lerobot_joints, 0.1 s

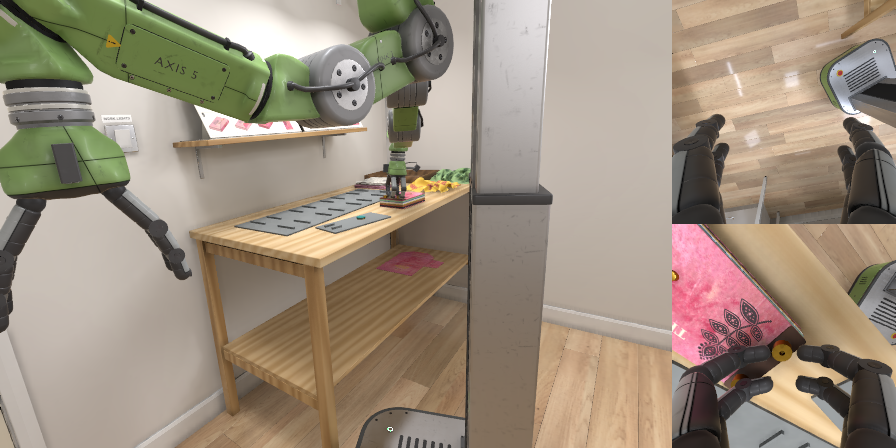R joints 79 12 32 47 43 -114 -154, 200 -662 41, 10 4 -99, -38 92 0, 25, tips 19 -21 131, 18 21 130, -18 20 130, -18 -20 130. L joints 56 -30 88 52 124 142 124, 291 509 194, 0 0 -100, -56 -83 0, 126, tips 18 74 147, 18 -74 147, -18 -74 147, -18 74 147. Torso joints 793. Base. Camera -43 743 324, 32 -91 -25, -95 -31 -7
{"right_j1.pos": 78.7, "right_j2.pos": 12.1, "right_j3.pos": 32.0, "right_j4.pos": 47.4, "right_j5.pos": 43.4, "right_j6.pos": -113.5, "right_j7.pos": -153.7, "right_grip.pos": 20, "right_thumb_x.pos": 18.9, "right_thumb_y.pos": -20.7, "right_thumb_z.pos": 130.9, "right_index_x.pos": 18.4, "right_index_y.pos": 20.6, "right_index_z.pos": 130.1, "right_middle_x.pos": -18.4, "right_middle_y.pos": 19.7, "right_middle_z.pos": 130.4, "right_ring_x.pos": -18.4, "right_ring_y.pos": -19.7, "right_ring_z.pos": 130.3, "left_j1.pos": 56.2, "left_j2.pos": -30.0, "left_j3.pos": 87.7, "left_j4.pos": 52.4, "left_j5.pos": 124.3, "left_j6.pos": 142.5, "left_j7.pos": 123.7, "left_grip.pos": 100, "left_thumb_x.pos": 18.4, "left_thumb_y.pos": 74.0, "left_thumb_z.pos": 146.6, "left_index_x.pos": 18.4, "left_index_y.pos": -74.1, "left_index_z.pos": 146.5, "left_middle_x.pos": -18.4, "left_middle_y.pos": -74.1, "left_middle_z.pos": 146.5, "left_ring_x.pos": -18.4, "left_ring_y.pos": 74.1, "left_ring_z.pos": 146.5, "t1.pos": 793.3, "forward.pos": 0.0, "left.pos": 0.0, "turn_left.pos": 0.0}

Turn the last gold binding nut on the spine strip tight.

{"right_j1.pos": 78.6, "right_j2.pos": 12.9, "right_j3.pos": 30.8, "right_j4.pos": 47.5, "right_j5.pos": 43.7, "right_j6.pos": -114.8, "right_j7.pos": -163.5, "right_grip.pos": 20, "right_thumb_x.pos": 18.9, "right_thumb_y.pos": -20.6, "right_thumb_z.pos": 130.9, "right_index_x.pos": 18.4, "right_index_y.pos": 20.7, "right_index_z.pos": 130.1, "right_middle_x.pos": -18.4, "right_middle_y.pos": 19.6, "right_middle_z.pos": 129.7, "right_ring_x.pos": -18.4, "right_ring_y.pos": -19.9, "right_ring_z.pos": 130.4, "left_j1.pos": 56.2, "left_j2.pos": -30.0, "left_j3.pos": 87.7, "left_j4.pos": 52.4, "left_j5.pos": 124.3, "left_j6.pos": 142.5, "left_j7.pos": 123.7, "left_grip.pos": 100, "left_thumb_x.pos": 18.4, "left_thumb_y.pos": 74.0, "left_thumb_z.pos": 146.6, "left_index_x.pos": 18.4, "left_index_y.pos": -74.1, "left_index_z.pos": 146.5, "left_middle_x.pos": -18.4, "left_middle_y.pos": -74.1, "left_middle_z.pos": 146.5, "left_ring_x.pos": -18.4, "left_ring_y.pos": 74.1, "left_ring_z.pos": 146.5, "t1.pos": 793.3, "forward.pos": -0.1, "left.pos": -0.1, "turn_left.pos": 0.0}
